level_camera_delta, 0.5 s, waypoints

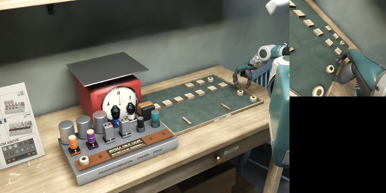R 479 708 1364, 1 100 0, -63 1 78, 46, tips 15 17 125, 24 77 125, 7 78 125, -10 40 66, -22 39 60. Base. Camera 779, -1 49 87, 100 3 0

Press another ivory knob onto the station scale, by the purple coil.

R496536499500500500492t500505500i500495500m500495500r500500499l500500500 B500500500
